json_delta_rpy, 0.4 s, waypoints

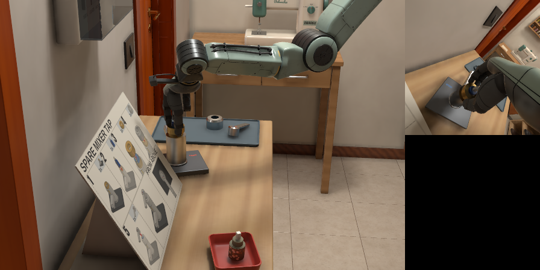R 604 355 133, 0 0 -100, 63 -77 0, 46, tips 19 23 149, 31 88 150, 8 88 150, -13 52 68. Base. Camera -116 1730 790, 38 -83 -41, -91 -42 0

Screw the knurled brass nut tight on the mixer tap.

{"arm": {"position": {"x": -0.4, "y": -0.7, "z": -0.4}, "rotation": {"roll": -0.1, "pitch": -0.2, "yaw": 34.5}, "grip": 0.45, "thumb": {"thumb_x": -0.3, "thumb_y": -2.4, "thumb_z": 0.0}, "index": {"index_x": 0.0, "index_y": 2.1, "index_z": 0.1}, "middle": {"middle_x": 0.0, "middle_y": 3.2, "middle_z": 0.0}, "ring": {"ring_x": 0.0, "ring_y": -1.0, "ring_z": 6.0}}, "base": {"forward": 0.2, "left": 0.0, "turn_left": 0.0}}
